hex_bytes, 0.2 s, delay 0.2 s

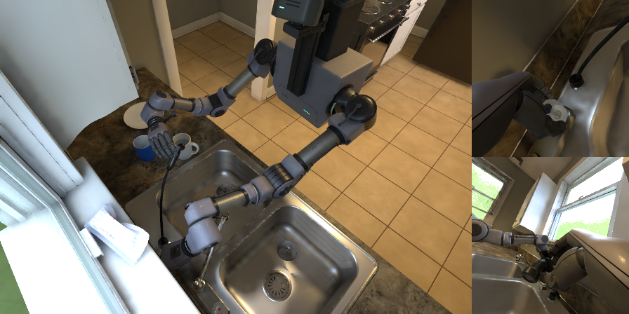R -219 770 624, 49 57 -66, 6 -78 -62, 26, tips 17 27 124, 22 68 126, 5 67 125, -12 61 121, -31 62 110. L -180 899 281, 0 100 0, 98 0 17, 45, tips 21 -15 124, 23 -78 126, 5 -71 125, -13 -70 122, -33 -70 109. Base. Camera 950, 1 78 62, 100 -1 0

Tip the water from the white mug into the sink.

77992F90D79C8329ACE348008008008008008008008008008008008008008008007F88007058038027EB4137E283C80C8077A48018007C280E7F779E8017F07A7801800800800
